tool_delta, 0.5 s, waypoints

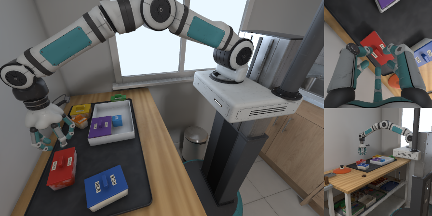R -378 393 380, -1 100 0, 37 0 -93, 50, tips 0 -34 146, 31 -11 147, 19 26 147, -19 27 147, -31 -10 146. Base. Camera 1428, 0 55 84, 100 -1 0

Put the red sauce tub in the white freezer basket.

R487528554500501498516t500493500i508498500m505507500r495507500l492497500 B500500500
